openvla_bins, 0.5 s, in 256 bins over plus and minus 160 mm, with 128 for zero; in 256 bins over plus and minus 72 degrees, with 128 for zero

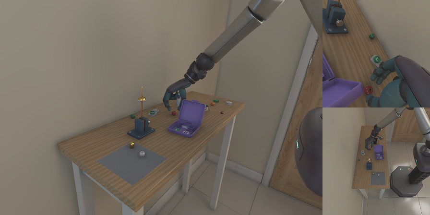R 59 0 811, -5 93 35, -100 -7 3, 28, tips 15 25 124, 24 69 126, 7 68 126, -10 40 66, -21 39 59. Base. Camera 322, 5 -93 -35

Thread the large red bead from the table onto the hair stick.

127 139 132 128 128 128 82 128 128 128 128 128 128 128 128 128 128 128 128 128 128 128 128 128 128
